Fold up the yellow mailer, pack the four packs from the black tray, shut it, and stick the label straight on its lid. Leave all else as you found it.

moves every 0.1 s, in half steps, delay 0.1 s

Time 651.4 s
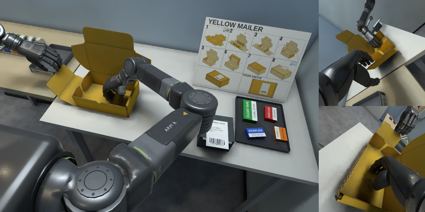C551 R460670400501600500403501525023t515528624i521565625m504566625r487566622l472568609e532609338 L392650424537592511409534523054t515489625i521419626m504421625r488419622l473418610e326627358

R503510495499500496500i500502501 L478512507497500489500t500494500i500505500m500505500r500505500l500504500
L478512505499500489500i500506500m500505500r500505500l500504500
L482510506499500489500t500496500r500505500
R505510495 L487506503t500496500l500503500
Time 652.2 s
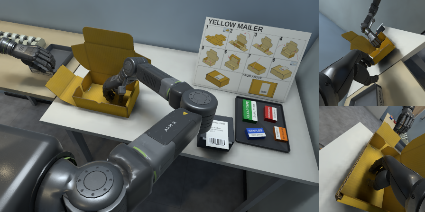C551 R461670400502600499403502525023t515528624i521565625m504566625r487566622l472568609e532609338 L385654426547588509413544523036t515480624i521429625m504429625r488428622l472426609e326629357

Li500498500m500499500
Li500499500
hold
hold
L502496499
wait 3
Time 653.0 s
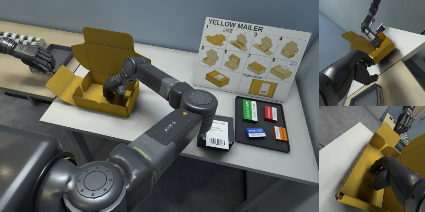C551 R461670400502600499403502525023t515528624i521566625m504566625r487566622l472568609e532609338 L385653426546588509413544523034t515478624i521429625m504428625r488428622l472426609e326629357

L512516493501498494500
Ri501503501 L524532486501496490500
L540542479500494484500e499536473
L551532478503492480500
L559514478505492481500m500500501
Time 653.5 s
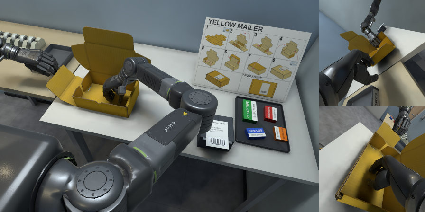C551 R461670400502600499403502525023t515528624i521566625m504566625r487566622l472568609e532609338 L389658425551585511415549521034t515478624i521429625m504429625r488428622l472426609e326633355

L563486481508492484500
L562470485510492486500
Ri500503500 L561470487510490486500
L561478487510490484500
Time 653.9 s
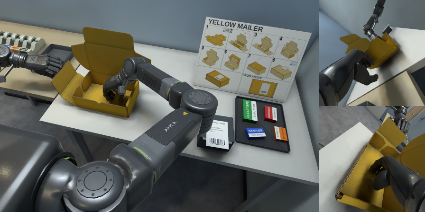C551 R461670400502600499403502525023t515528624i521566626m504566625r487566622l472568609e532609338 L401658422560578517420557519034t515478624i521429625m504429626r488428622l472426609e327639350

L564484485508490484500m500499500
Ri500502501 L564492485510490484500e515530481
L562498485510490484500e517530482
L549500488509490490500
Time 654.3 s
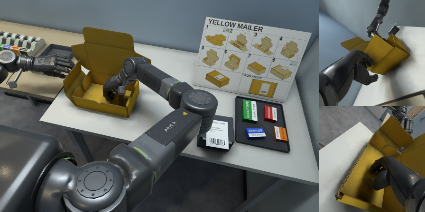C551 R461670400502600499403502525023t515528624i521566625m504566625r487566622l472568609e532609338 L413654420566570526425564517034t515478624i521430625m504428626r488428622l472426609e329645347

L538502489508492494500i500498500
Ri500502501 L538502489509494498500
L544504489510494501500
L551512486510492509500
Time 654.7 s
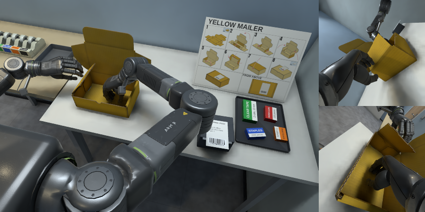C551 R461670400502600499403502525023t515528624i521565625m504566625r487566622l472568609e532609338 L420654418568565534428567517033t515478624i521431625m504428626r488428622l472426609e331648344

L554520483513492516500i501494502
Ri500507502 L543524486516494525500i502495502
Ri500507502m500501501 L525522492518494534500
Ri500508502 L512520495519494540500
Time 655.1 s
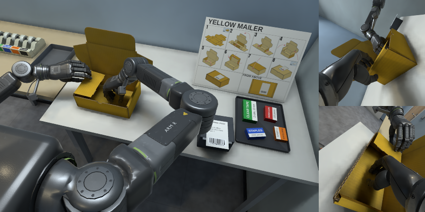C551 R461670400502600499403502525021t515528624i521563625m504566625r487566622l472568609e532609338 L429656416561567542422560519036t515478624i521425626m504428626r488428622l472426609e333649345

L510520494518496542500i501502500
L509518496516498541500i501503500
Ri501506502 L507518498516498541500i500505499m500501500
L507518498516498541500i500505499
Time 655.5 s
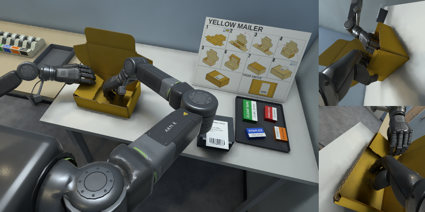C551 R461670400502600499403502525023t515528624i521566625m504566625r487566622l472568609e532609338 L431660416542575552409535522036t515478624i522425626m504428626r488428622l472426609e330643350

L507518496517498539500t500499500i499504499r500502500l500502500
L505516497515500539500i500504500m500501500r500501500l500501500
Ri500506501 L502516499513500536500t500497500i500501500m500503500r500503500l500502500
L498512501512500526500t500494499i500503499m500502499r500505500l500505500
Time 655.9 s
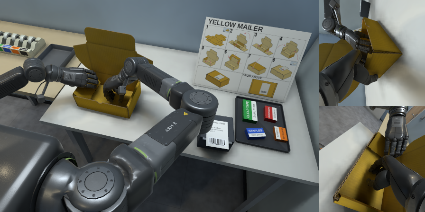C551 R461670400502600499403502525023t515528624i521565626m504566626r487566622l472568609e532609338 L431664415521577560403508523033t515477624i521429625m504429626r488430622l472427609e333640355

L496510501511500515500t501486497i499507499m500504499
L491506502507500504500t502478493i499512497m500505498
Ri500506501 L489504501504500499500t502484495i500509498m500504499
L489502503503500495500t501491497i500507498m500501499
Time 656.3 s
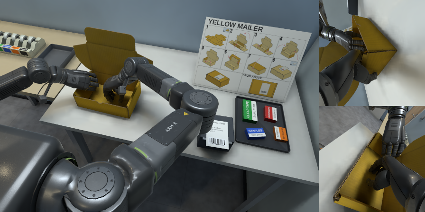C551 R461670400502600499403502525023t515528624i521566626m504566626r487566622l472568609e532609338 L430666416511575565403495523022t515469623i521431625m504433624r488434622l472432610e335640356

L489502503504500493500t502491497i500510497m500502499
Ri500506501m500499500 L487502503504500493500t503489497i499513497m500504499
L486502505503500495500t503487495i499515496m500506498
L489502503501500496500t504484494i499516495
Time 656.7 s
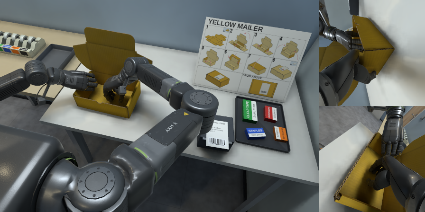C551 R461670400502600499403502525024t515528624i521567626m504566626r487566622l472568609e532609338 L429667416515573567403498523018t514465622i521430625m504433624r488435622l472432609e332640354

Ri501503500 Lt504482493i499518495m501507498
Ri501502500 Lm501507497
Ri501501500 L498498501t505481493i500520494m501510497r500503500l500503500
Rm500501500 Li500520494m500511497r500504500l500504500
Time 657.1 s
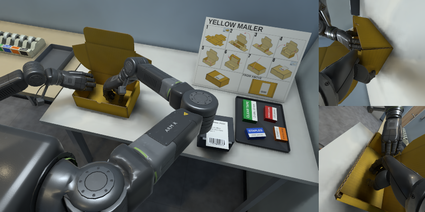C551 R461670400502600500403502525024t515528624i521569625m504565626r487566622l472568609e532609338 L427667417516572567403500524014t514462621i521432625m504434624r488435622l472432609e331640353

Ri500499501 Lt506481493l500504500
Lt506480492i498520493m500511496r500503500l500503500
Ri500498501 Li498520493m500511496r500505498l500502500
Ri500498500
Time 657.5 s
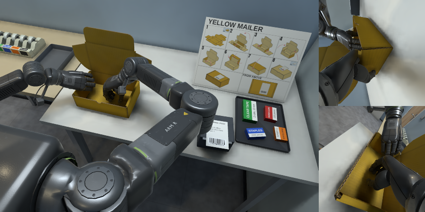C551 R461670400501600500403501525024t515528624i521568626m504566625r487566622l472568609e532609338 L427667417516572567403500524012t514462621i522434625m504436625r488437622l472437610e331640353

hold
Lt506479491m500511495l500501500
Ri500498500
Ri500497500
L498502501
Ri500497499 L498510501498498500500
Ri500496499 L498512501
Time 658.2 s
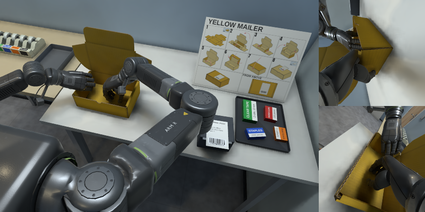C551 R461670400501600500403501525024t515528624i521567626m504566625r487566622l472568609e532609338 L427667417516572567403499524011t513462622i521435625m503437624r488439621l472439609e331640353

L500512502t508479492
L500510502502500499500
L498512500513500497500
Ri501496499 L498514500522500495500
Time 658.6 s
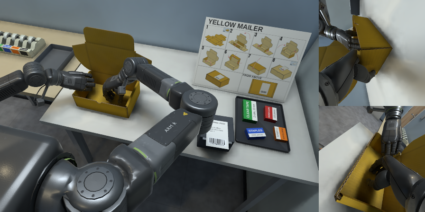C551 R460670400501600500403502525024t515528624i521567626m504566625r487566622l472568609e532609338 L427667417516572567403500523009t513462622i521438624m503438624r488439621l472439609e331641353

L499516498528500495500
L497520497526500494500t504476489i500514495m501506498
Rm500499500 Lt502474488i500514495m501507498l500502500
R505510497
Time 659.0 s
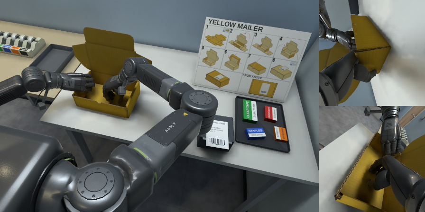C551 R461670399502600500403502525023t515528624i522565625m504566625r487566622l472568609e532609338 L428666417517563576402500522005t518462622i521442623m504441623r488441621l472439609e330643350

Ri499497500 Li499512496l500503500
Ri499498500 Lm500507498
hold
Li499513495l501502499
Lt501477489i499511496m500506498
L497526497514504495500t501481492i499509497m500504499r500501500
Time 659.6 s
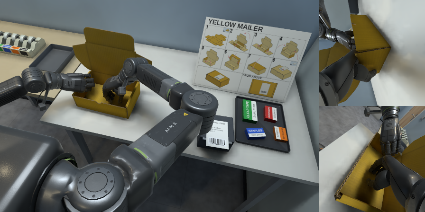C551 R461670399501600499403502525022t515528624i521565625m504565625r487566622l472568609e532609338 L428666417516563576402499521004t517461622i521443624m504442624r488441621l472441609e330643349

Ri499499500 L497528497516504496500t500484494i499507498
Lt500486495i499506498m501503499
Lt500487495i499505498m501502499l500501500
Rm501501501 Lt500488496i500504498
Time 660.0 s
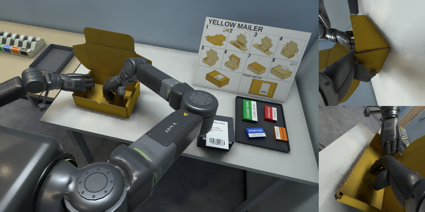C551 R461670399502600499403502525022t515528624i521565625m504565625r487566622l472568609e532609338 L428666417516563576402499522005t517462623i521443624m504442624r488441621l472442609e330643349

Lt500489496
Ri500500501
Lt500490496i500503499m500502499
hold
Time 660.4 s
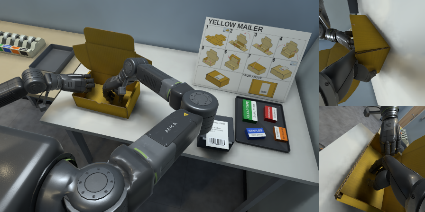C551 R461670399502600500403502525022t515528624i521565625m505566626r487566622l472568609e532609338 L428667417516562577402499521005t516462623i521442624m505441624r488441621l472442609e330644349

Ri501500500 Lt500490497
Rm499501500
L494522499509504498500t500491497
Ri500501500 L496514501500504500500m500501499
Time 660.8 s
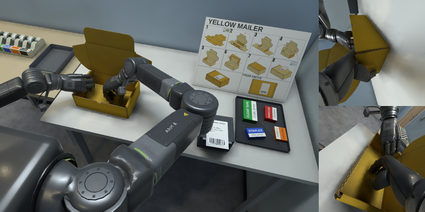C551 R461670399502600500403502525022t515528624i521565625m504566626r487566622l472568609e532609338 L428667417516562577402499521006t516463623i521442624m504442624r488441621l472442609e330644349

L496508501494504500500t501490497i499504499m500502499
L498500501487504501500
R504506499m500501500 L497494503487504501500t501495499i500502500m500502500
R504498499 L499492504490502499500t500501500i501501500m500501500l500501500
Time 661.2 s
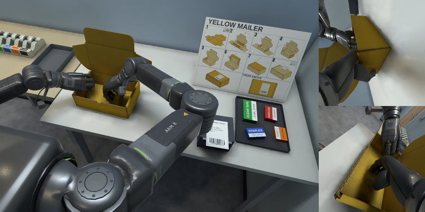C551 R461670399502600499403502525022t515528624i521565625m504566625r487566622l472568609e532609338 L427667417516569571403499522006t515462623i520441625m504441624r488441621l472442609e331642351

R504490499500498498500 L500492502492500500500i501500500m500500499r500499500l500499500
R503484497 L500490500494500500500t500502499i500499499m500499499r500498500l500498500
R501476496500496500500m500499500 L500486498494500500500t500499499i500501499m500500499r500499500l499500500
R501472496 L501486496494500500500t500500499i500500499m500499500l499500500
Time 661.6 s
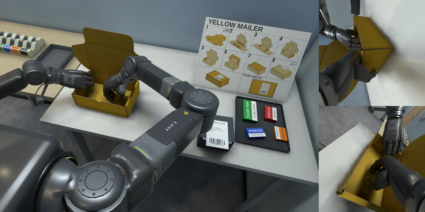C551 R461669399502600499403502524023t515528624i521566626m504567625r487566622l472568609e533608338 L427666417515573567403499523009t515464623i521440625m504440624r488439621l473440609e331640353

R500460498 L501476496489500501500t500504500i500496500m500496500r500496500l500496500
R500440498 L500458494483500504500t500505500l500497500
R501420496e508456500 L498438491476500504500t500506501i500495501m500495501r500494500l500493500
R505404495500502500500e511446499 L495426486471498507500t500505501i500496501m500496501l500492500
